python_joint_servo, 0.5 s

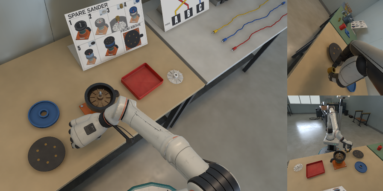R joints -21 5 119 40 62 -145, 465 326 69, 26 19 -95, -35 93 9, 8, tips 22 46 176, 22 86 178, 10 64 89, -14 60 79, -31 60 72. Torso joints 364. Camera 96 302 1093, 45 -25 -86, -24 -96 15
arm.servo_j([-0.373, 0.082, 2.069, 0.691, 1.083, -2.539])
arm.gripper.move(0.008)
arm.move_thumb(0.022, 0.046, 0.176)
arm.move_index(0.022, 0.086, 0.178)
arm.move_middle(0.010, 0.064, 0.089)
arm.move_ring(-0.014, 0.060, 0.079)
arm.move_little(-0.031, 0.060, 0.072)
torso.move(0.364)

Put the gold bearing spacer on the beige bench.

arm.servo_j([-0.375, 0.091, 2.086, 0.718, 1.069, -2.575])
arm.gripper.move(0.000)
arm.move_thumb(0.022, 0.054, 0.174)
arm.move_index(0.023, 0.077, 0.175)
arm.move_ring(-0.014, 0.060, 0.080)
